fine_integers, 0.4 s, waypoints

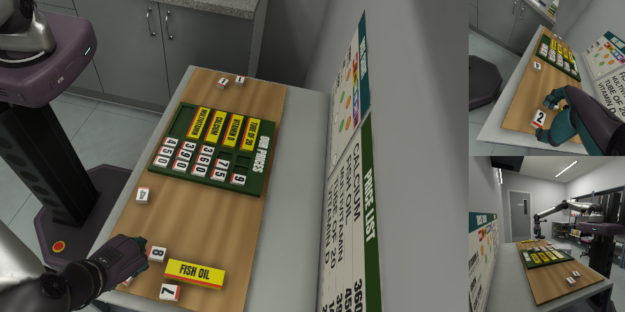R 432 -364 55, 0 1 -100, 25 97 0, 48, tips 15 16 124, 24 78 126, 6 78 126, -10 40 66, -22 39 60. Base. Camera 642 -515 682, -8 61 -79, 97 22 7
43162,-36401,5471,-4024,-31125,-78,4764,1468,1555,12439,2373,7829,12569,597,7809,12585,-1006,4014,6623,-2169,3865,5995,0,0,0

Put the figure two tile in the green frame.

43282,-36320,3511,-4047,-31116,-55,4783,1480,1514,12439,2374,7812,12567,598,7792,12581,-1012,4054,6607,-2146,3865,6002,-1,-9,1
